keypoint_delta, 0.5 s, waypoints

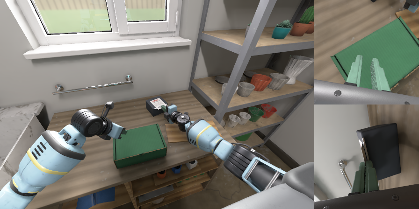R 39 543 635, -50 20 84, 10 98 -18, 0. L -162 470 382, 28 82 50, 88 0 -48, 18. Base. Camera 626, 0 63 78, 100 0 0

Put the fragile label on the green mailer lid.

R525425470481507486481498488 B500500500
